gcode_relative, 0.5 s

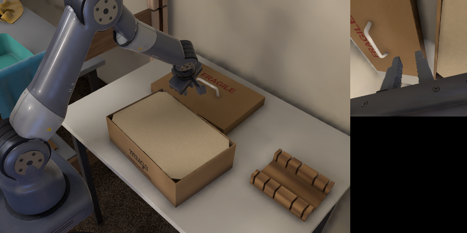R 630 14 143, 38 27 -88, -91 -4 -41, 25. Base. Camera -87 -653 914, 52 52 -68, 71 -70 0

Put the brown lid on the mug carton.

G91 G1 X111.4 Y25.3 Z-25.2 A-11.9 B7.2 C-5.9 S25.1
